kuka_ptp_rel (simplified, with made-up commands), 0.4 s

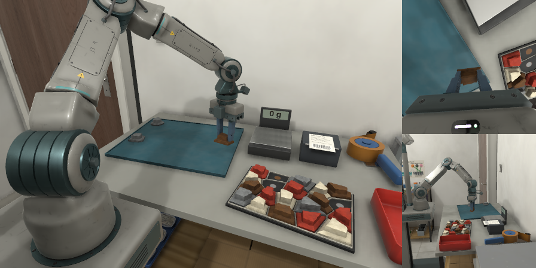R joints -20 46 -57 103 45 58 -30, 539 -172 97, 0 0 -100, -42 -91 0, 37. Torso joints 525. Base. Camera -179 -363 455, 84 33 -43, 36 -93 -1

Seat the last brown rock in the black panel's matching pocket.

PTP_REL {A1 15.82, A2 1.81, A3 3.00, A4 -5.01, A5 -1.25, A6 0.94, A7 -18.08}
GRIP(0.4)
